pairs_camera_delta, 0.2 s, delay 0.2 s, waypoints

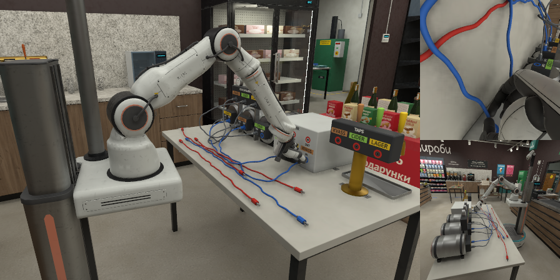R 417 103 1314, 78 51 35, -42 2 91, 0, tips 25 53 154, 26 78 157, 9 62 99, -14 57 89, -30 56 80. Base. Camera 1362, -1 -95 -32

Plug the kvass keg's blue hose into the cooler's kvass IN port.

position x=+21 y=-6 z=+7 rotation rx=+0.3 ry=+0.2 rz=-0.3 thumb thumb_x=+4 thumb_y=+31 thumb_z=-18 index index_x=+6 index_y=-30 index_z=-22 middle middle_x=+0 middle_y=+0 middle_z=-7 ring ring_x=+0 ring_y=+1 ring_z=-6 little little_x=+0 little_y=+1 little_z=-4 | base forward=+1 left=+0 turn_left=+0.0
